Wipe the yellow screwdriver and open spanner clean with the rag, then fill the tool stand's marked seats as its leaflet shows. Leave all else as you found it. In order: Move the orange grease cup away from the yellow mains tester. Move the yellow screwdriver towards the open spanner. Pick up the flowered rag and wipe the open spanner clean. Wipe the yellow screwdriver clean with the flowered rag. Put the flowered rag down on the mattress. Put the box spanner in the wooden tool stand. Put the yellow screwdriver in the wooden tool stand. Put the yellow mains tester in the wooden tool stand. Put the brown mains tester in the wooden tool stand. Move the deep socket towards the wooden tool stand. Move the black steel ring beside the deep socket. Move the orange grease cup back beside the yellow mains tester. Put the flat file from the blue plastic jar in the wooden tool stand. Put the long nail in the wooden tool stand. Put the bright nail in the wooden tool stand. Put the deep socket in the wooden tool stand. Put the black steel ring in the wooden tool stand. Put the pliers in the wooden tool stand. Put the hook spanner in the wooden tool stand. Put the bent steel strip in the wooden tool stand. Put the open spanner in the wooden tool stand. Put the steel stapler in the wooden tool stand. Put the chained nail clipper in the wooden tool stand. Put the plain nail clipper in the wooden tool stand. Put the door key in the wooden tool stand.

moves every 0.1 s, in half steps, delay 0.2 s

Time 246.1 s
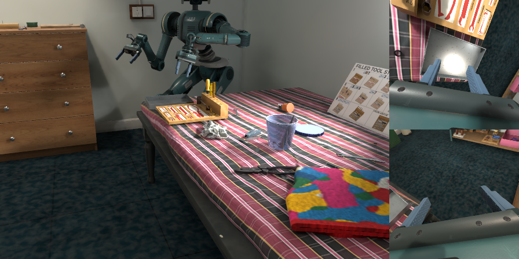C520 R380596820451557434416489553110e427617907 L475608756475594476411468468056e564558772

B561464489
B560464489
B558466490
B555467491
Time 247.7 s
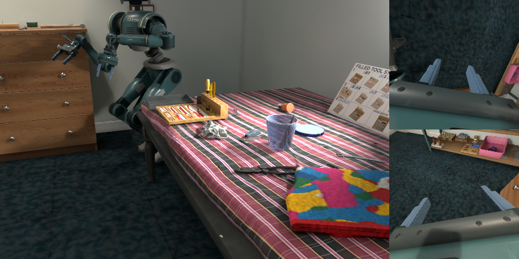C520 R280596814445557439422489561110e336617895 L369608740473594479408469477056e458558748

hold
hold
hold
hold
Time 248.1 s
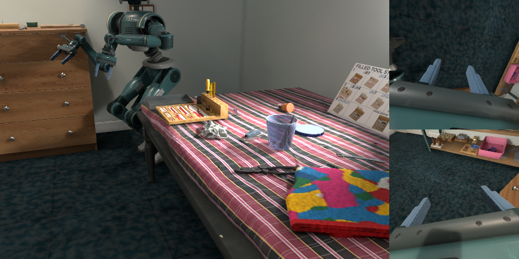C520 R280596814445557439422489561110e336617895 L368608740473594479408468477056e458558748

B503500500
B510500500
B519500500
B528500500
B536500500
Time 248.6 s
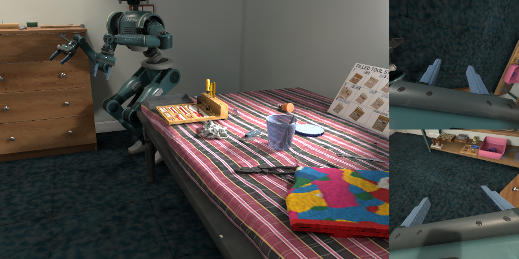C520 R277596811445557439422489561110e333617893 L365608738473594479408468477056e455558745

B544500500
B550500500
B555501500
B560501500
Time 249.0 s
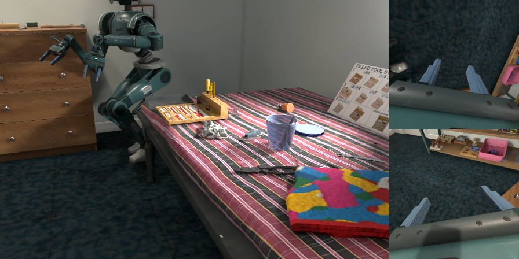C520 R262596799445557439422489561110e318617881 L350608726473594479408468477056e440558734

B564500500
B567500500
B568500500
B569500500
